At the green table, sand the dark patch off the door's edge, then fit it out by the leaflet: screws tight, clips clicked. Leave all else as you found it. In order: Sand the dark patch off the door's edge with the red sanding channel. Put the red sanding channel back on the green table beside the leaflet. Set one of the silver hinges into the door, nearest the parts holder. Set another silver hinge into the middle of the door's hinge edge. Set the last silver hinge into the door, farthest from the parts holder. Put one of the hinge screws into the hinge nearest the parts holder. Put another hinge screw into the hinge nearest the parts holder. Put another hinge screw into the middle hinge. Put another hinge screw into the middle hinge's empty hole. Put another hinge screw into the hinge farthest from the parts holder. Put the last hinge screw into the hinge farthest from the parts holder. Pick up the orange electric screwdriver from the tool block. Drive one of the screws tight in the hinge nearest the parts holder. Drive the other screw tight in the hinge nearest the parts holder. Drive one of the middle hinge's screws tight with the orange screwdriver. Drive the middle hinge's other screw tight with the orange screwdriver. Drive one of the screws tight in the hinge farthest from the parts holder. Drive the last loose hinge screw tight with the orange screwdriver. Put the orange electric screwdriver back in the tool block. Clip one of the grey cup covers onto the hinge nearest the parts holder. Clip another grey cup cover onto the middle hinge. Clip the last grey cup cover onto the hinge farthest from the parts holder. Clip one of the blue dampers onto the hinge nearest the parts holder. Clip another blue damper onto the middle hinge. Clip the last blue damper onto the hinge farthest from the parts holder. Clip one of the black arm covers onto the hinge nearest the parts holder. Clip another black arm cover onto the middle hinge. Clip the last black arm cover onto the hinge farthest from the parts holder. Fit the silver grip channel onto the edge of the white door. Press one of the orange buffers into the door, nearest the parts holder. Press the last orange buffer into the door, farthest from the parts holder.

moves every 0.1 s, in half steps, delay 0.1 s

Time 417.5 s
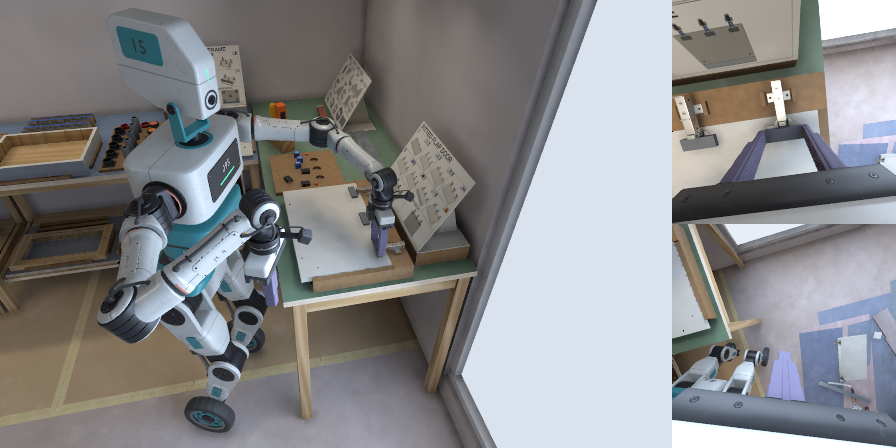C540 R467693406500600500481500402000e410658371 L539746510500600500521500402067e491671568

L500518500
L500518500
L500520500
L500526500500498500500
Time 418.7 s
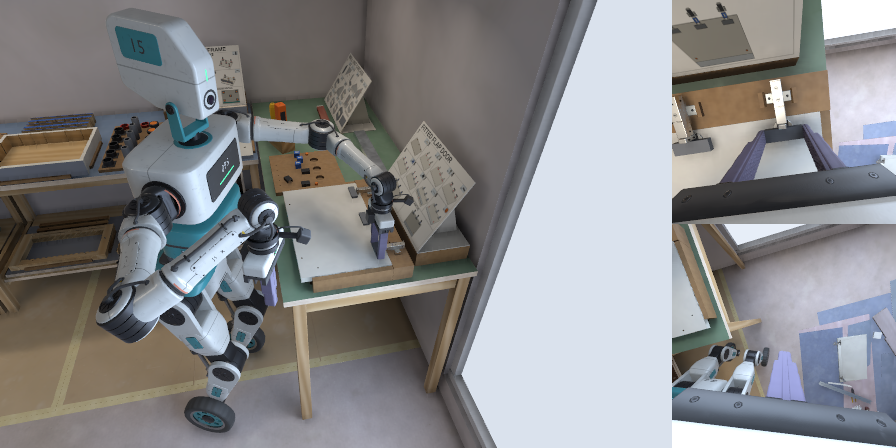C540 R467693406500600500481500402000e410658371 L539749510500600500522500402067e491672568

L500500500500500500511
hold
hold
hold
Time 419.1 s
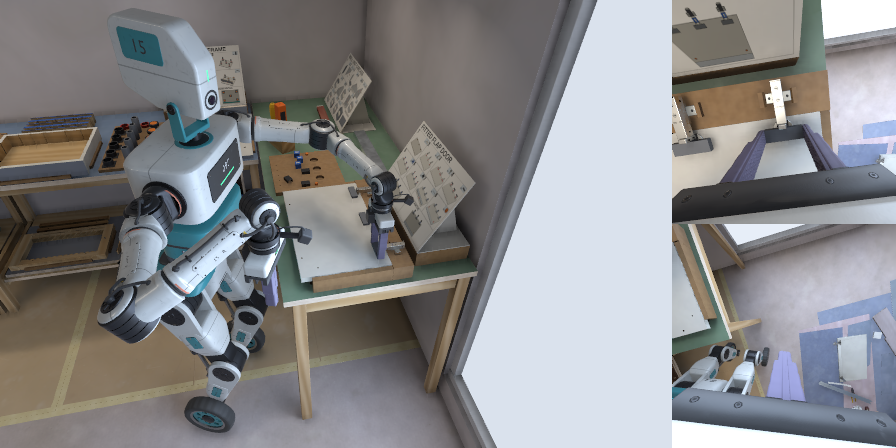C540 R467692406500600500481500402000e410658371 L539749510500600500521500402067e491672568

hold
hold
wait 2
L500480500
L498460504500500500460
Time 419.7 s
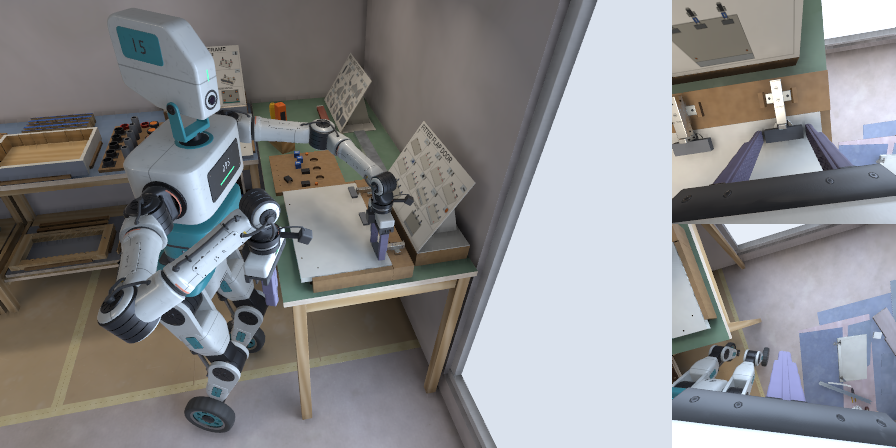C540 R467692406500600500481500402000e410658371 L539747510500600500521500402078e491671568

L487452526500500500460
L473458549500500500460
L463474570500498500500
L455492585
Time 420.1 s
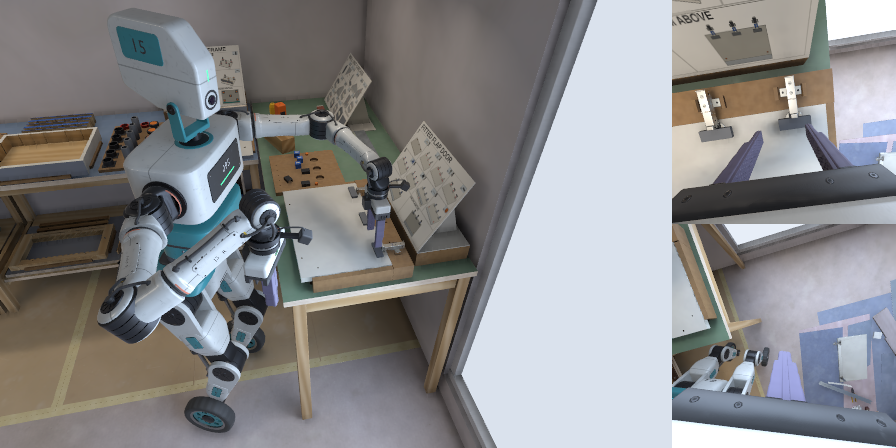C540 R467692406500600500481500402000e410658371 L534738520501600500522499402062e490666582

L451500590500500502471
L451502590e465490588
L451502590
L451500590
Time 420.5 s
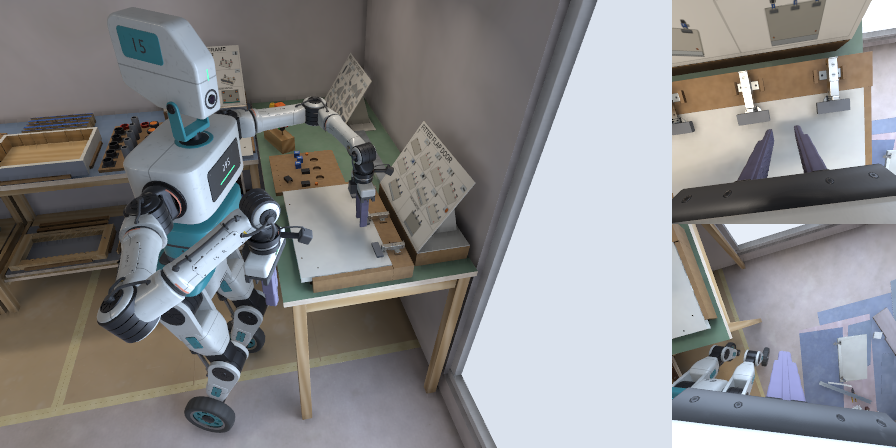C540 R467692406500600500481500402000e410658371 L523738540501600499522499402037e481665603

L449502592502498504500
L451500592
L451500590500500502500
L451502590
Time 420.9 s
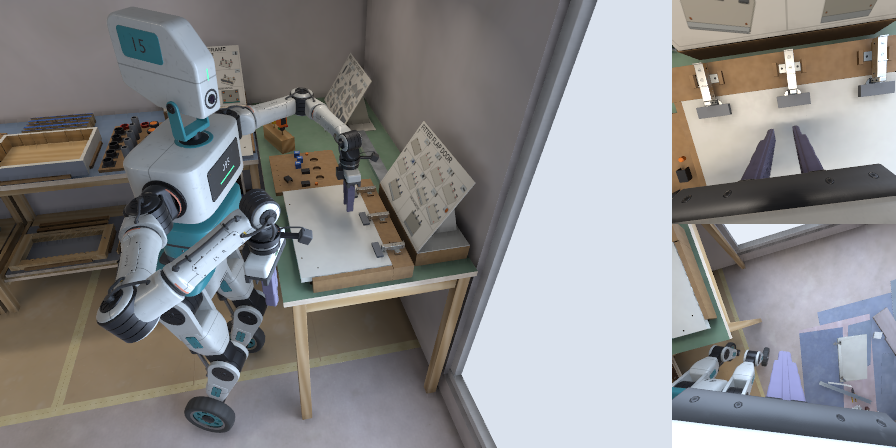C540 R467693406500600500481500402000e410658371 L512738561501600500523500403033e467665621

L451502590
L453502589
L453502589
L453502589502498502500
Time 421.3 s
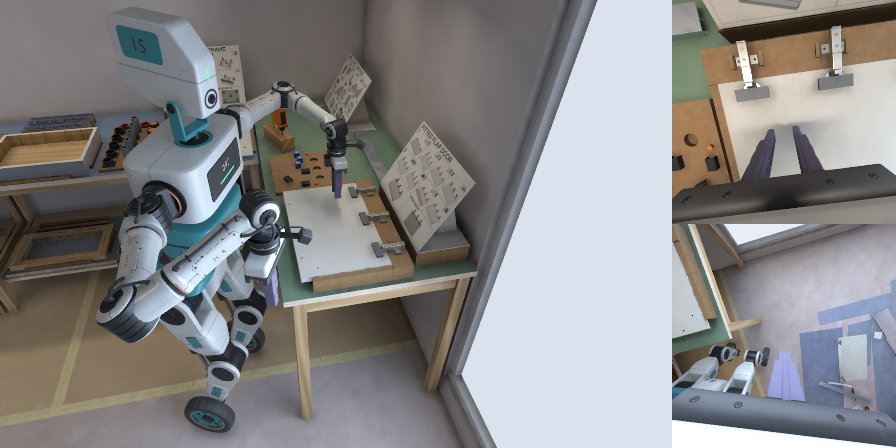C540 R467692406500600500481500402000e410658371 L500738583500600500523500403033e448665634

L453504589
L451504590
L451504590
L451504588
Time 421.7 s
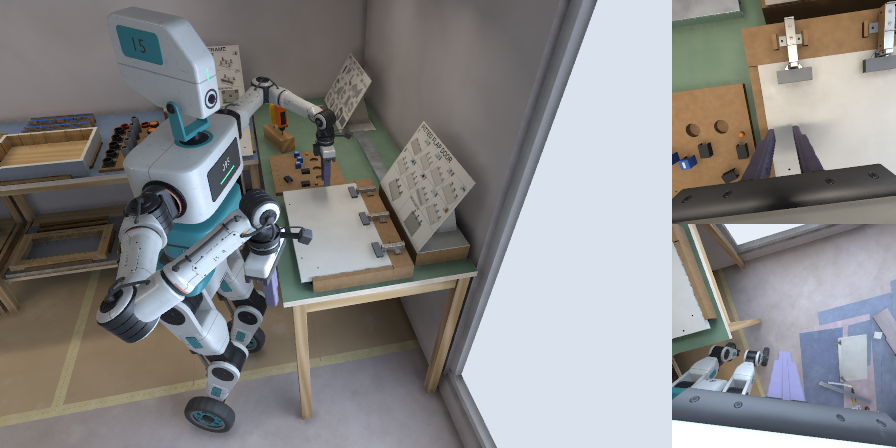C540 R467692406500600500481500402000e410658371 L491739601500600500524500403033e428664641

L451506588e411498512
L453506589500498500500e416500505
L453506589e422502500
L451508590
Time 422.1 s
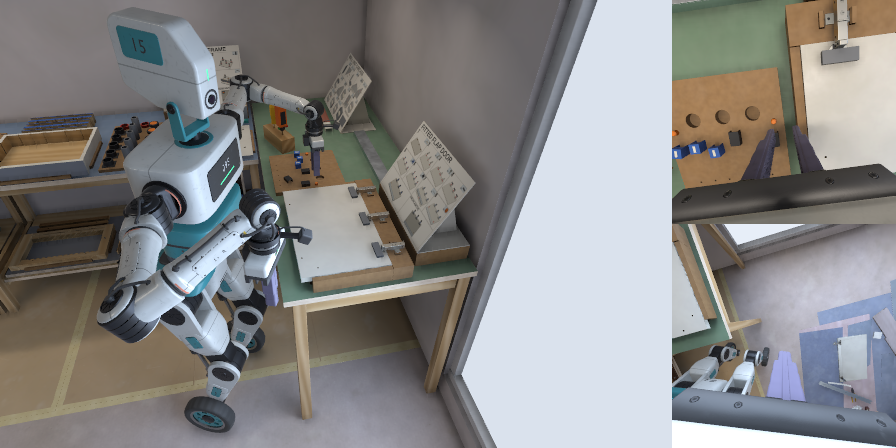C540 R467692406500600500481500402000e410658371 L480740621500600500524500403033e408663642

L451508590
L453506589
L453506589e451500489
L453506587e461504490
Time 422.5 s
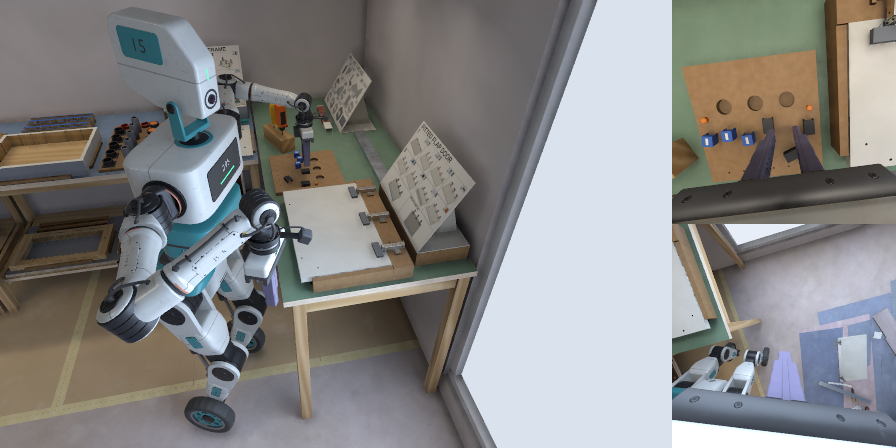C540 R467693406500600500481500402000e410658371 L469742641500600500524500403033e395663640

L458508579e469502491
L465512568e479500494
L476518543
L490522519502498500500
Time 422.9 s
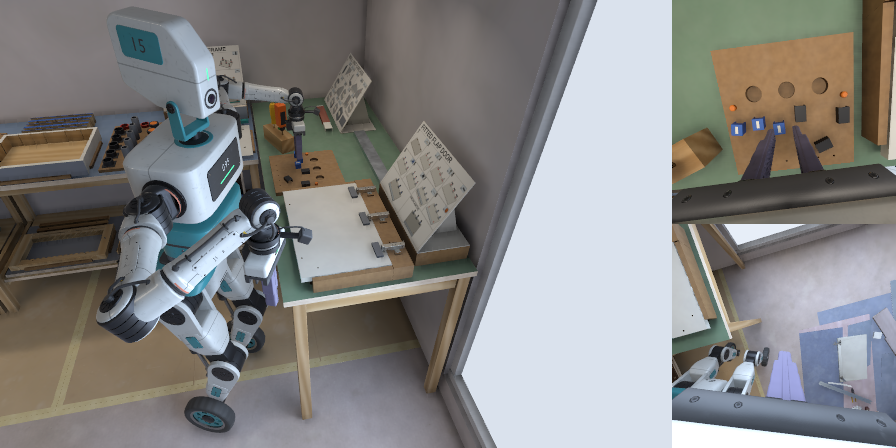C540 R467692406500600500481500402000e410658371 L462745655500600499524499403033e390663638

L497516506
hold
hold
hold
hold
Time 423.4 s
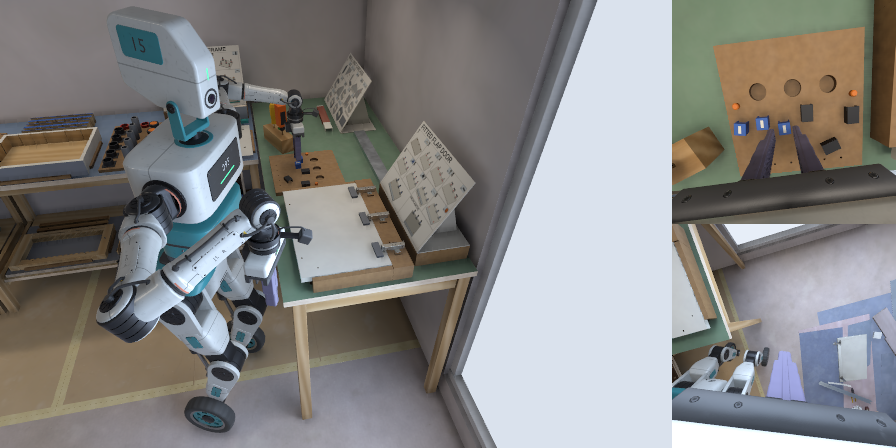C540 R467693406500600500481500402000e410658371 L461747656500600500525500403033e390663638

L500520500500502500500
L500538500
L502540500500502500500
L500534498
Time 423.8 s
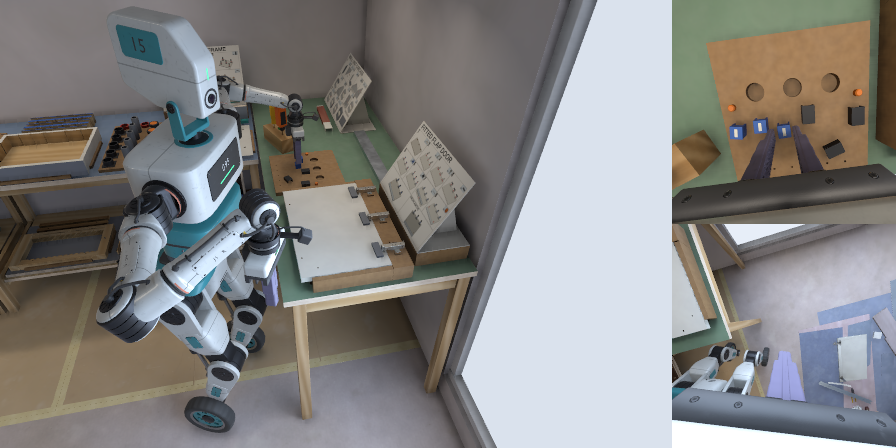C540 R467692406500600500481500402000e410658371 L461753656500600500524500403033e392663639

L498520500
hold
hold
L502498500500500500467
hold
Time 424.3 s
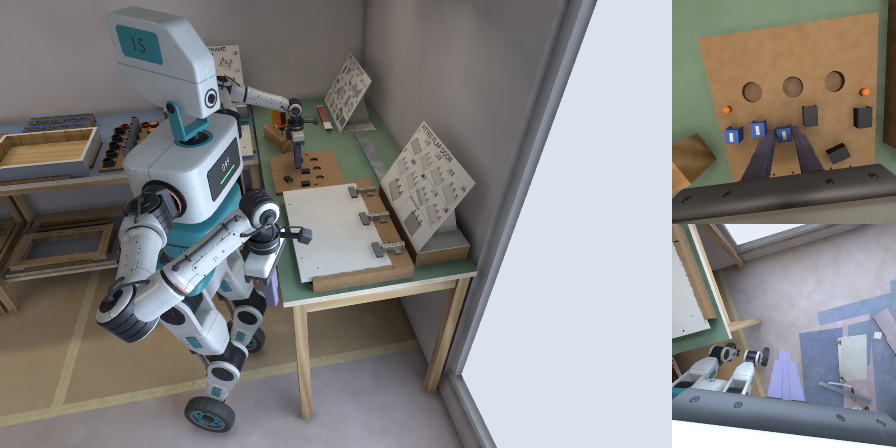C540 R467692406500600500481500402000e410658371 L461756656500600500524500403033e392663639

hold
hold
hold
hold
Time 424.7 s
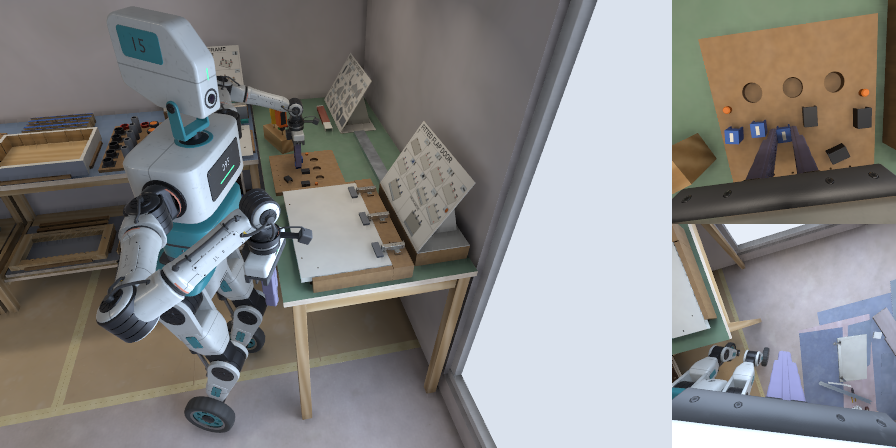C540 R467692406500600500481500402000e410658371 L461756656500600500524500403024e392663639

hold
hold
L500480500e492504499
L502458498e488502497
L509440489e494498499
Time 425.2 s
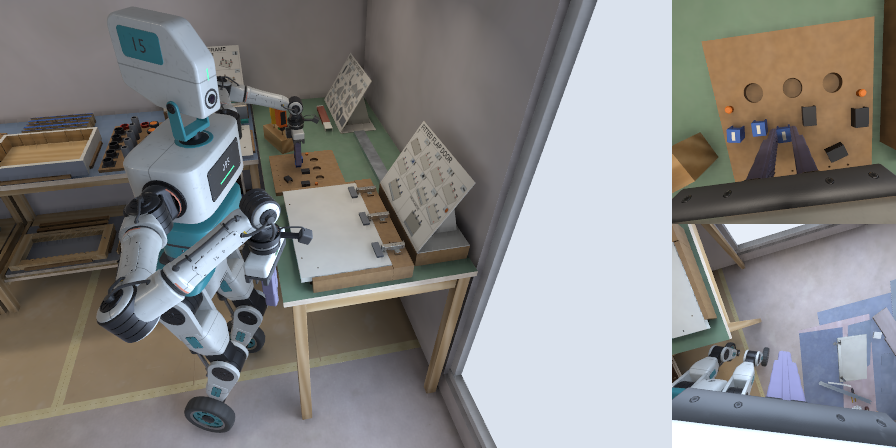C540 R467692406500600500481500402000e410658371 L462751656500600500524500403024e391664639

L522432480
L544448461
L564472441
L575484434e568506515
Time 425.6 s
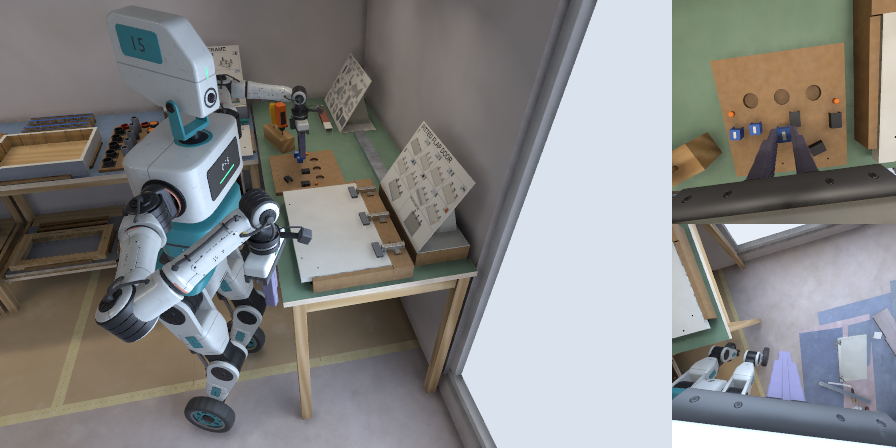C540 R467693406500600500481500402000e409657371 L471740648500600500524500403024e397662640

L575486434498502500500
L575488434
L575490434
L575492434
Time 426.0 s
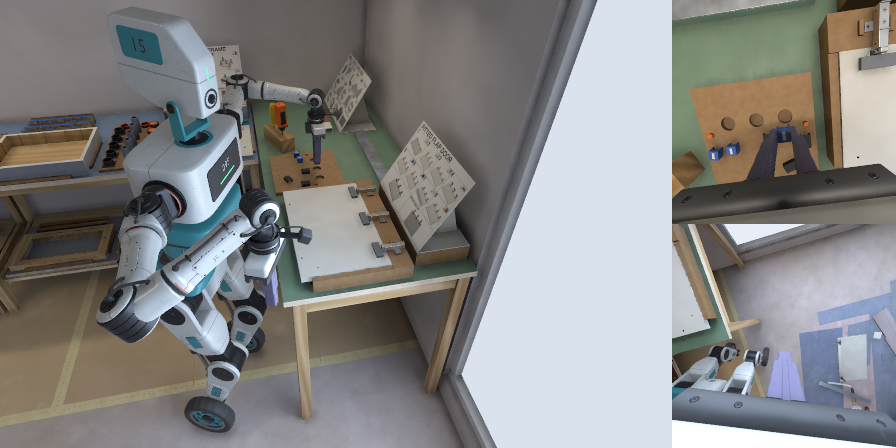C540 R467692406500600500481500402000e410658371 L488737633499600500523500403024e414663642

L575492434
L575494434
L575496434500502498500
L575498434
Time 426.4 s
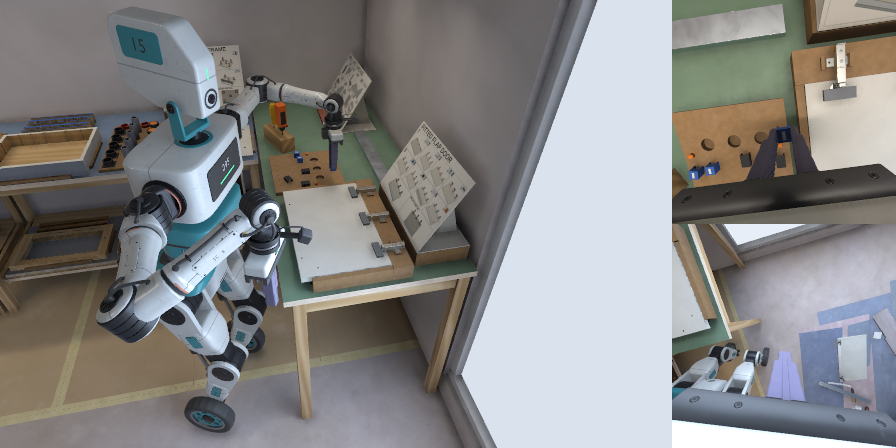C540 R467692406500600500481500402000e410658371 L504736617499600500522500403024e433664640

L575498434
L575498434
L574500436e584498461
L566504443e576496460
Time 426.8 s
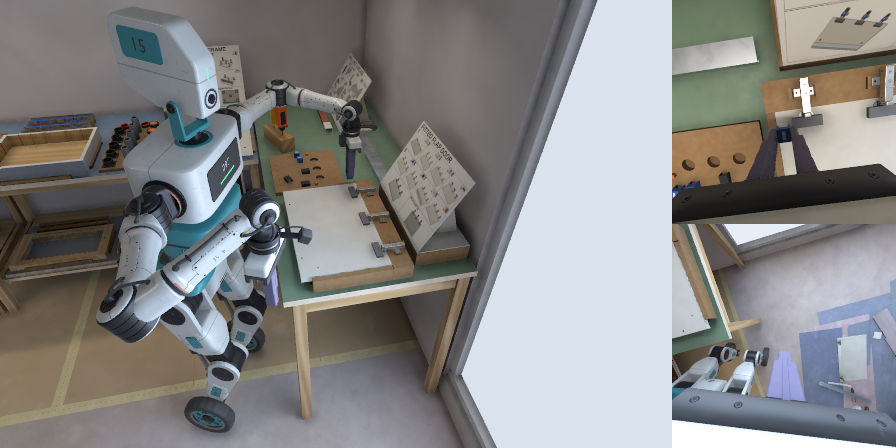C540 R467692406500600500481500402000e410658371 L521736603499600500522500402024e452665632

L555508452
L535518470500502498500
L515524488
L504518498
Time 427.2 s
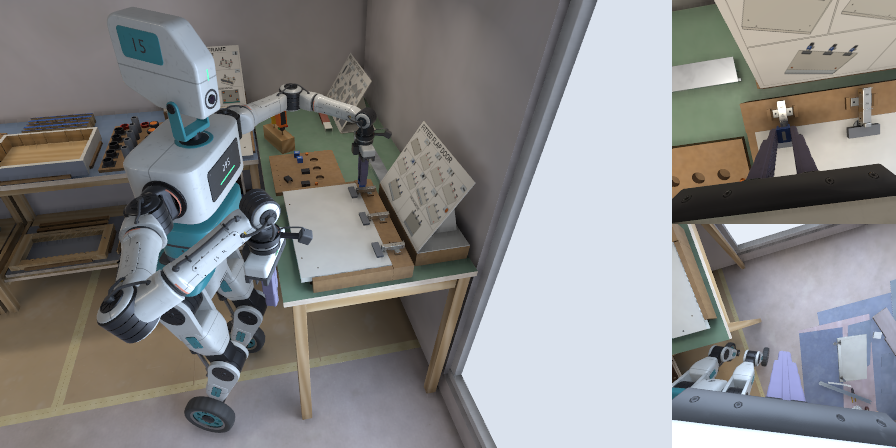C540 R467693406500600500481500402000e410658371 L529739595500600500521500402024e461665626

hold
hold
hold
L498508500
L500516500
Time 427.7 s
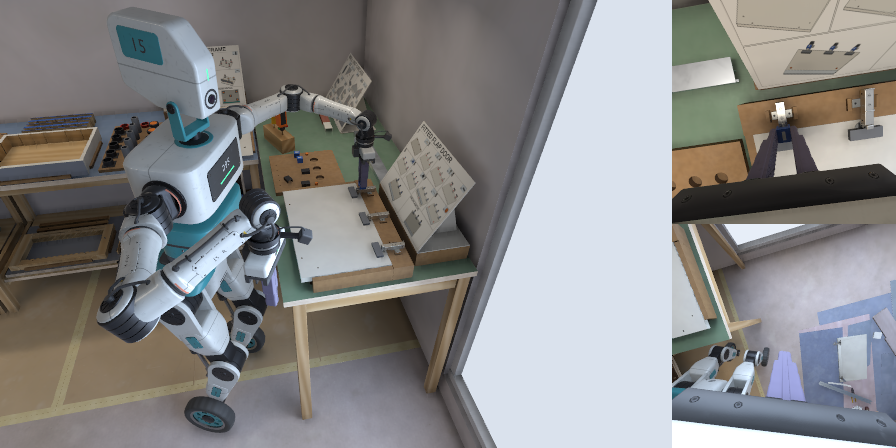C540 R467692406500600500481500402000e410658371 L530740595500600500521500402024e461666626

L500520500
L500522498
L500522500
L500522500
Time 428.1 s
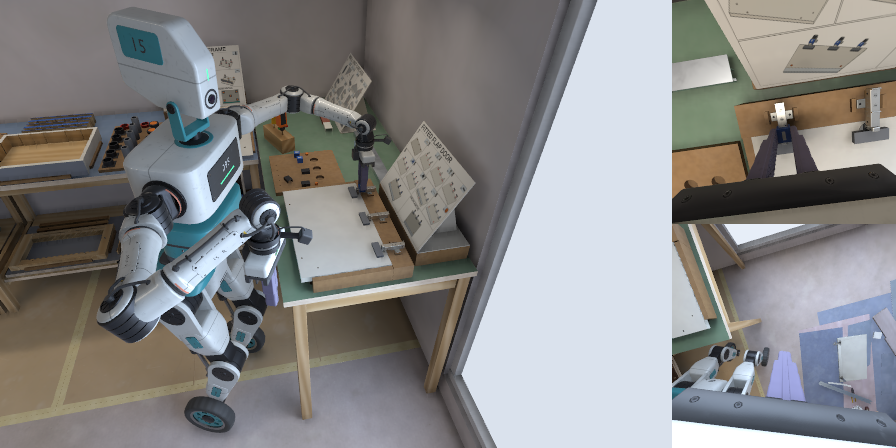C540 R467692406500600500481500402000e410658371 L529744595500600500522500402024e461667626

L500532498
L500538498500500502500
L500538498
hold
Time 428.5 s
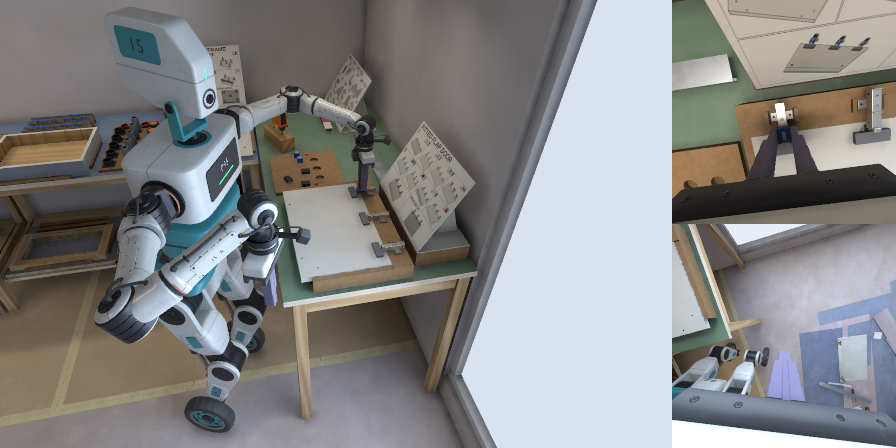C540 R466692406501600500481500402000e410658371 L529744595500600500522500402024e462667625

R506500501
hold
L502534498
L502520498
L502504498
L502500498
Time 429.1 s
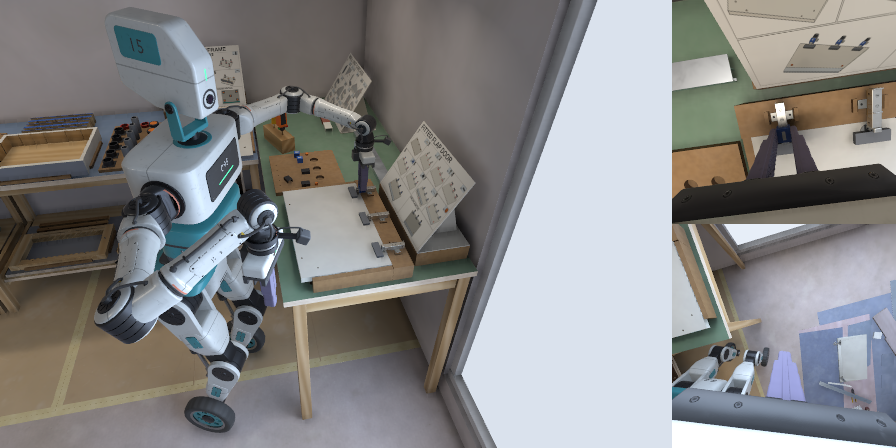C540 R467693406500600500481500402000e410658371 L529744595500600500522500402024e462667626

R502500502 L500500498500500500512
hold
hold
hold
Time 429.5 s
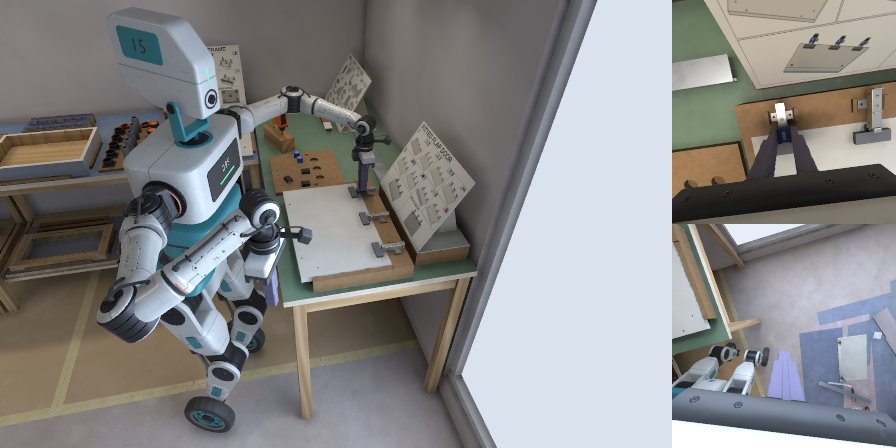C540 R467692406500600500481500402000e410658371 L529744595500600500522500402034e462667626

L500500500
hold
hold
L500478500
L496460504
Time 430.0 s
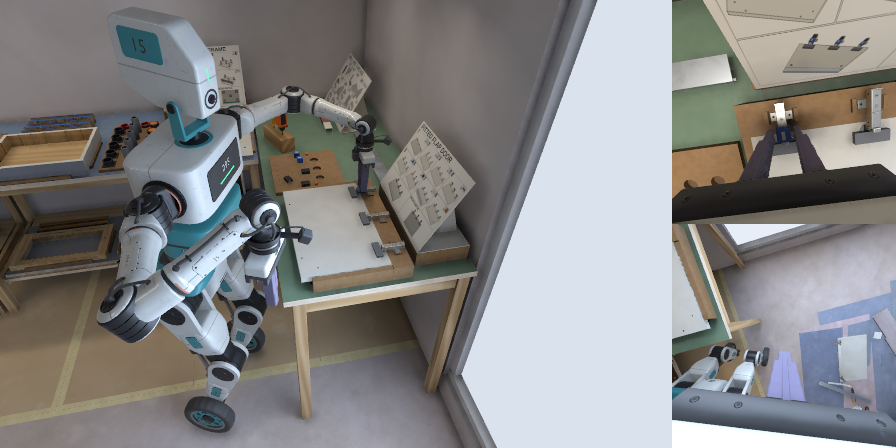C540 R467693406500600500481500402000e410658371 L529742595500600500522500402036e462667626

L477466527
L453482551
L439492569498502500500
L431498574
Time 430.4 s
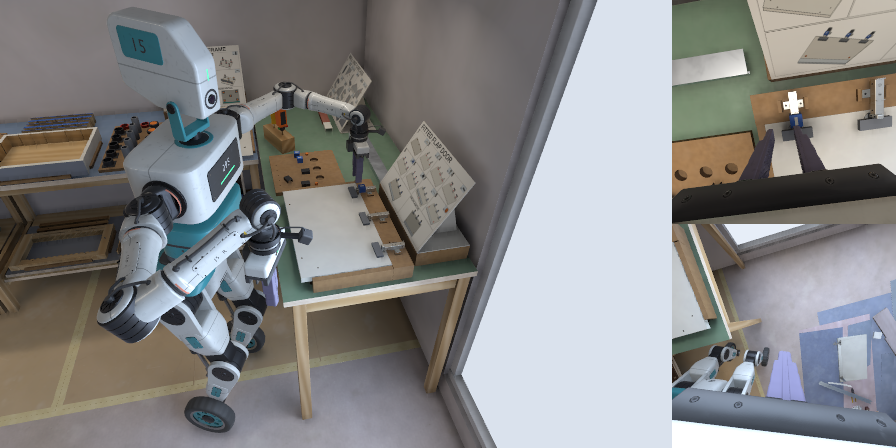C540 R467693407500600500481500402000e410658371 L519737607500600500521500402036e451665633

L429502574500502502500
L429502574
R500500498 L431502574500502500500
R500500500 L432504576500502500500
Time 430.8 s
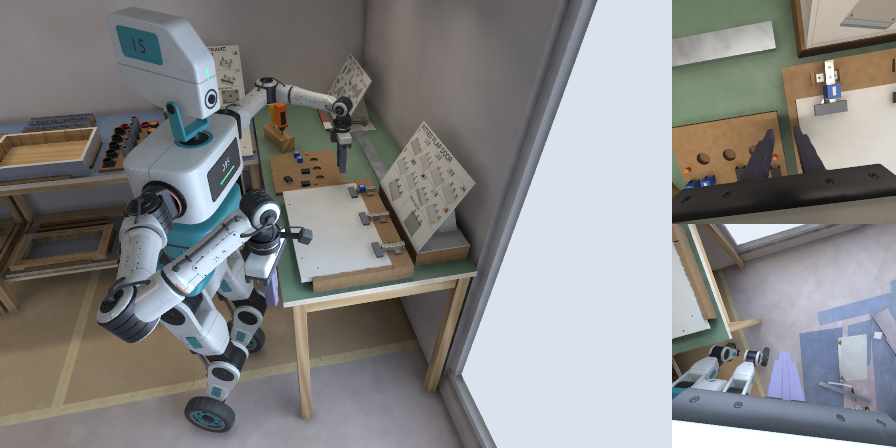C540 R467693406500600500481500402000e410658371 L505737622500600500520500402036e432664640

L432504576
L431506574500502502500e427500510
L431508574e428500506
L429510574e430498501
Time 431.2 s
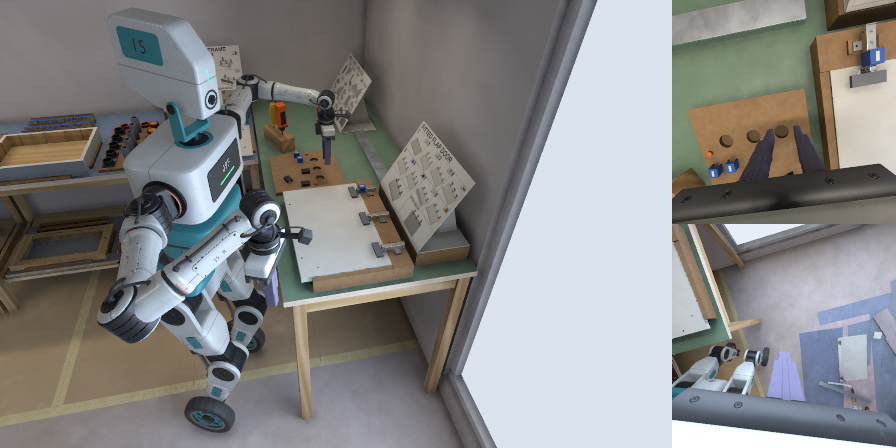C540 R467693406500600500481500402000e410658371 L490738639500600500518500402036e415663642

L431510574500502500500e433496497
L431512574e439498494
L431512574e447500494
L433512573e451500491
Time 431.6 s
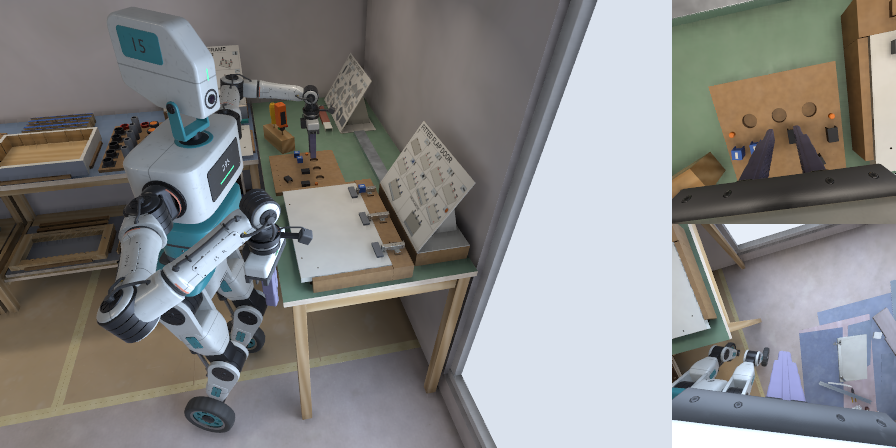C540 R467693406500600500481500402000e410658371 L474741655500600499517499402036e401663641

L439514567502502500500e461498492
L448516556e473502495
L468520536
L486524516
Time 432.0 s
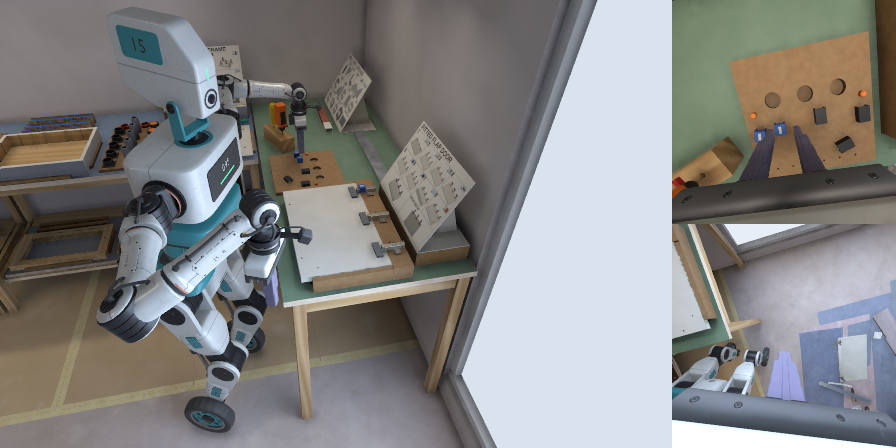C540 R467693406500600500481500402000e410658371 L463745667501600500517500401036e394663640

L496516504500500502500
L500506502
hold
hold
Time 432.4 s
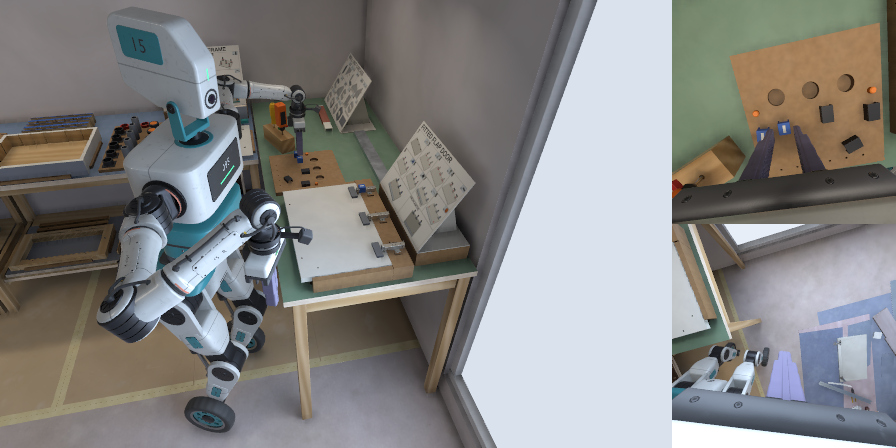C540 R467693406500600500481500402000e410658371 L463747668500600500517500401036e395663640

L500518498
L500538498500498500500
L500540500
L498532500500498500500
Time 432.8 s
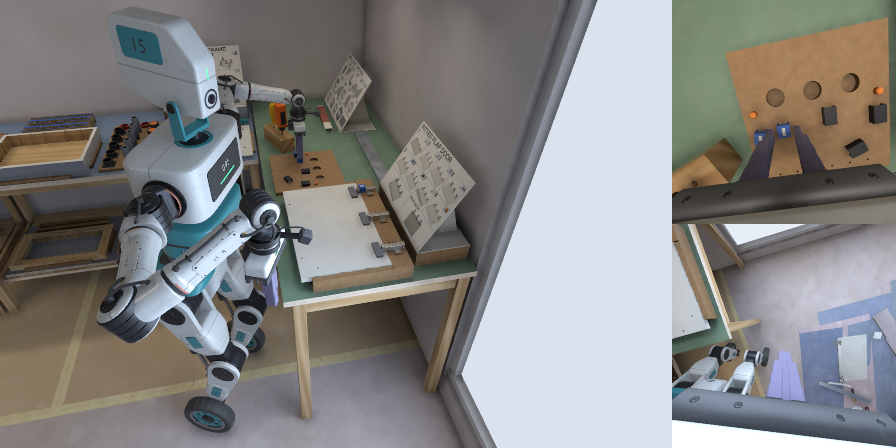C540 R467693406500600500481500402000e410658371 L463753668500600500518500402036e397664640

L498518500
L500506500
hold
L500500500500500498464
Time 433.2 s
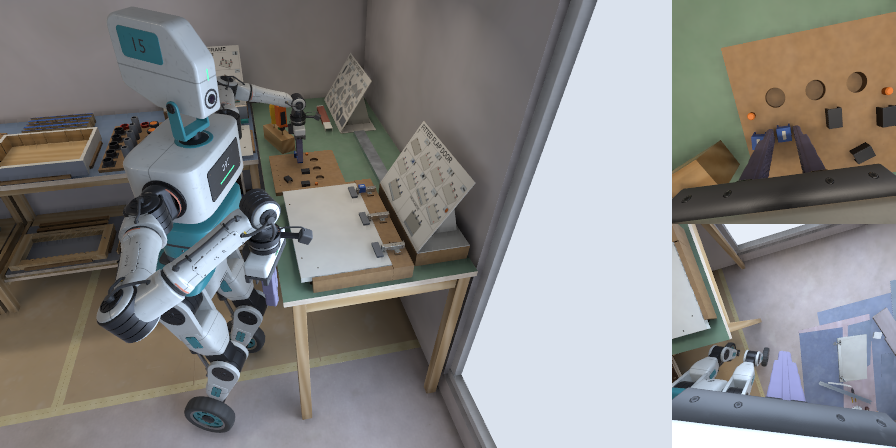C540 R467693406500600500481500402000e410658371 L462756668499600500518500402036e397664640

hold
L500500500500500500500
hold
hold
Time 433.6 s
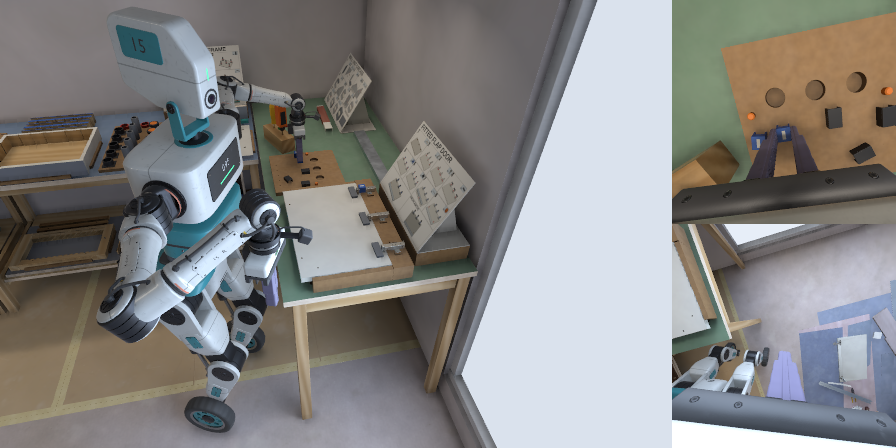C540 R467693406500600500481500402000e410658371 L462756668500600500518500402024e397664640

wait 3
L500480500
L502456498e488500497
L507438487e488500499
L517432472
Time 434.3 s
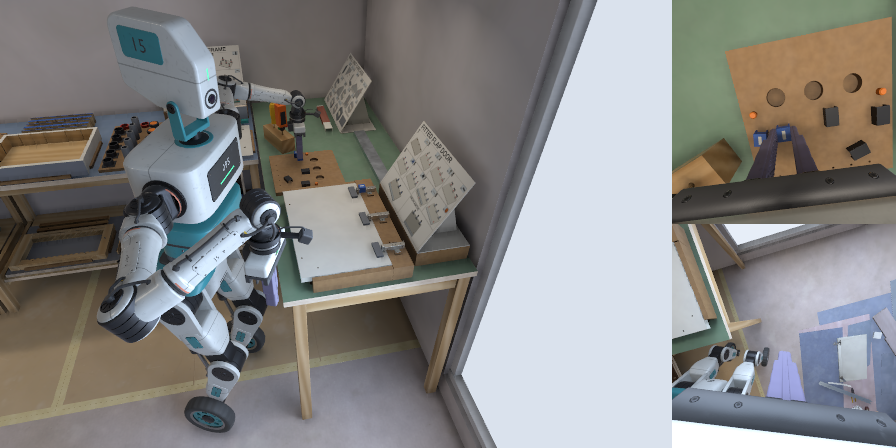C540 R467693406500600500481500402000e410658371 L463749667500600500518500402024e395663640

L535452448
L550476426
L558488417
L555492416500498500500e541506508
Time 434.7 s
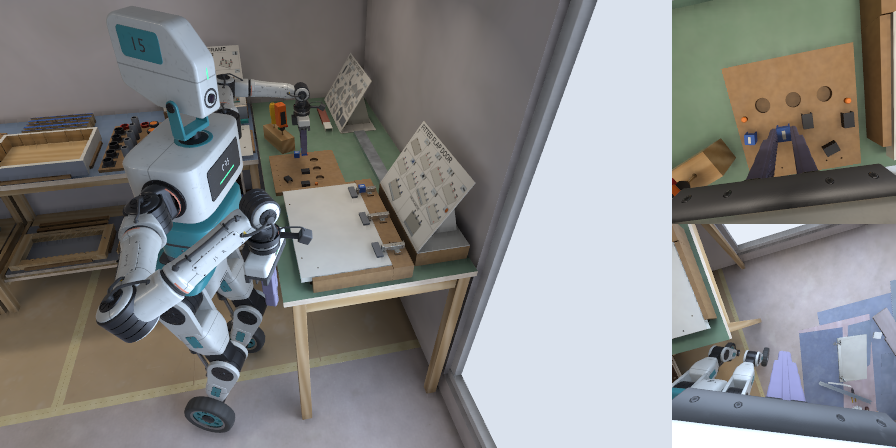C540 R467693406500600500481500402000e410658371 L471740654500600500518500402024e399662641

L555492416
L556490418
L558492417
L557494415
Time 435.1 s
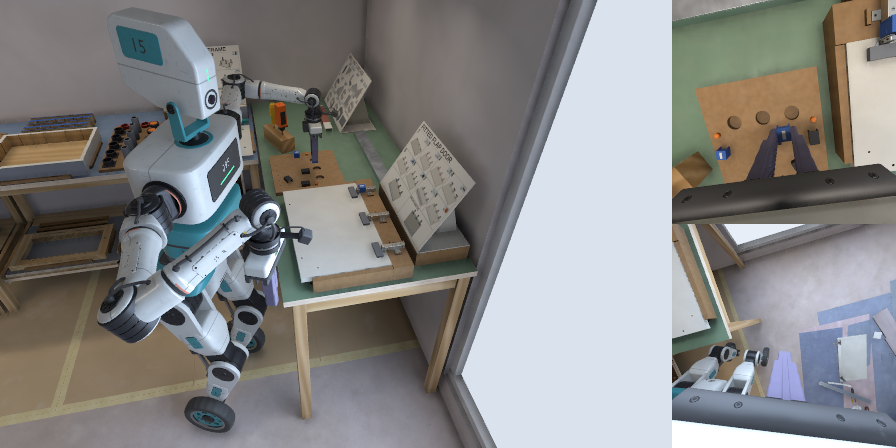C540 R467693406500600500481500402000e410658371 L484738636500600501519501402024e411663642

L555494416498498500500
L556492418
L556494418
L556496418
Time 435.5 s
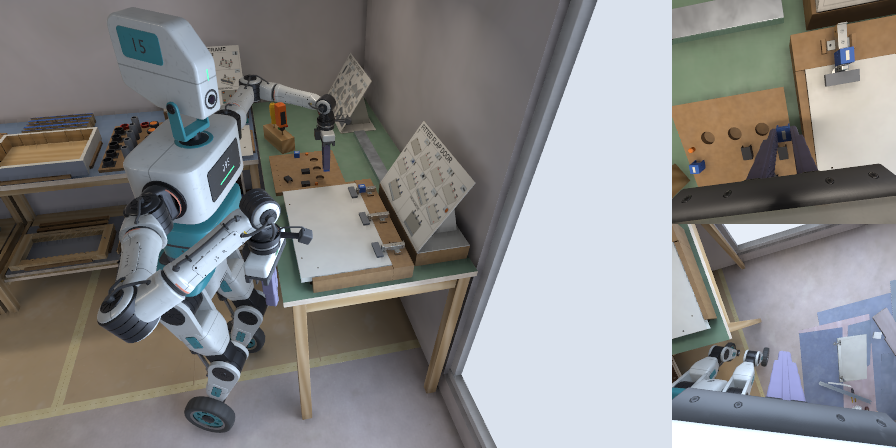C540 R467693406500600500481500402000e410658371 L498736614500600500520500402024e428664641

L556496418
L557496415
L557496415500498498500e583500469
L556498418e583496463
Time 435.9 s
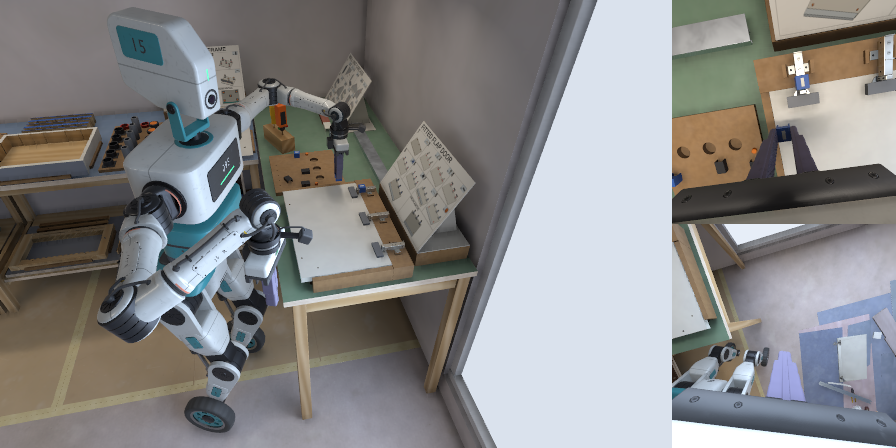C540 R467693406500600500481500402000e410658371 L509735598499600500520500402024e447665635

L556498418
L557500415
L557500415
L556500418
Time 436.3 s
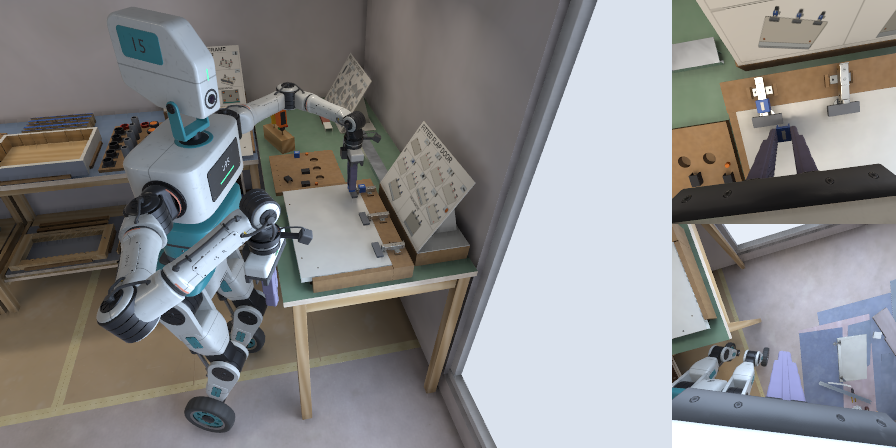C540 R467693406500600500481500402000e410658371 L521735579499600500521500402024e465665623

L556500418
L556500418500498498500
L550504426
L542508439
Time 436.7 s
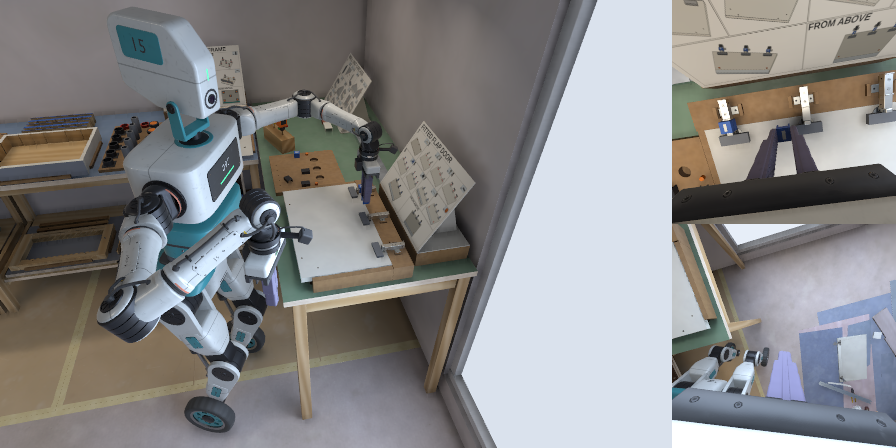C540 R467693406500600500481500402000e410658371 L534735561499600500522500402024e478666608

L526518463
L510524483
L502516496
hold
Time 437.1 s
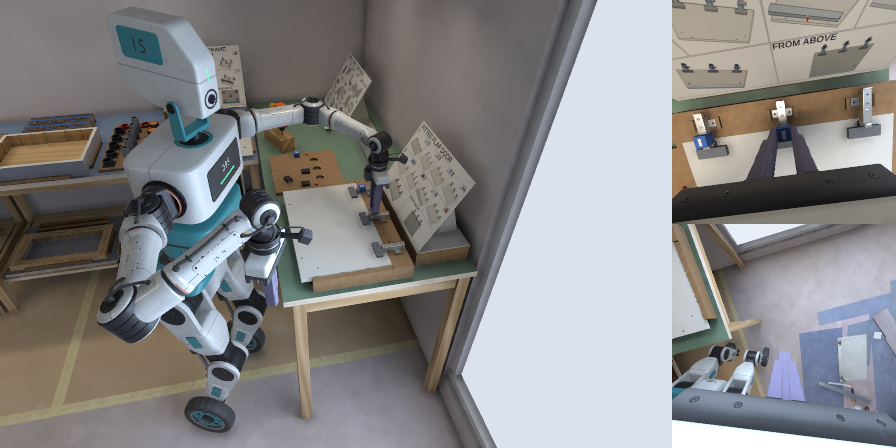C540 R467693406500600500481500402000e410658371 L538739554500600500522500402024e482668603

L500500500
hold
L500502502
L500510502
L500518500
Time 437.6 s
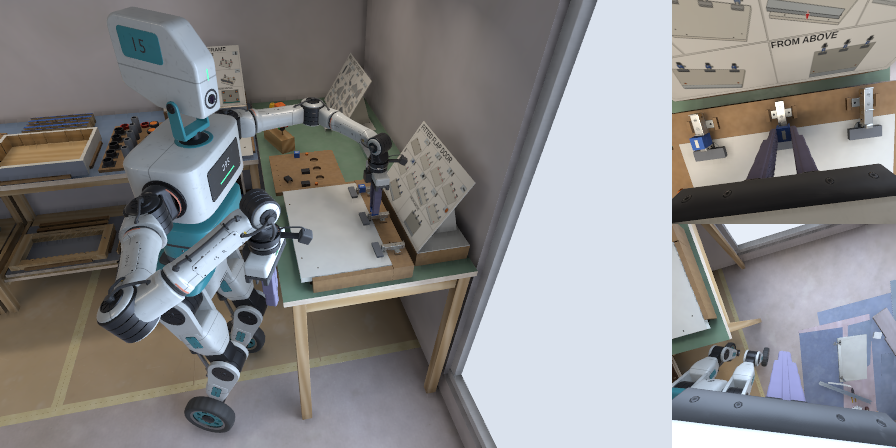C540 R467693406500600500481500402000e410658371 L538740554500600500522500402024e481668603

L500520500
L500522500e504502496
L500522500
L500524500
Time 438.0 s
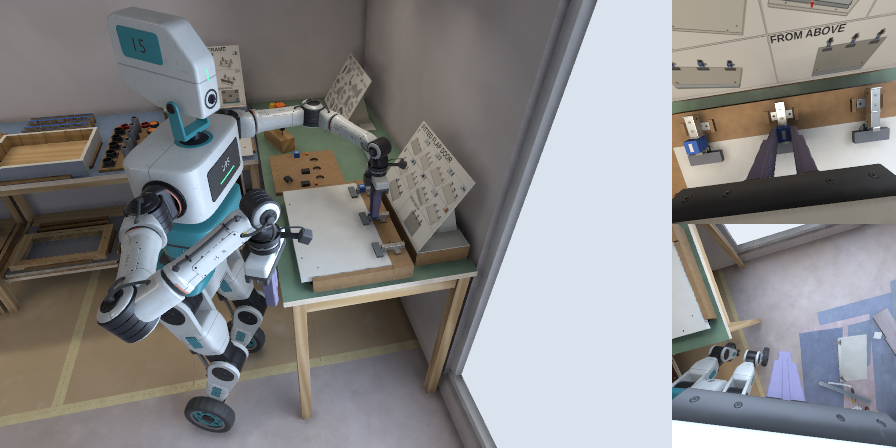C540 R467693406500600500481500402000e410658371 L538744554500600500522500402024e482669602

R502500500 L500532500
L500540500
hold
L502540498
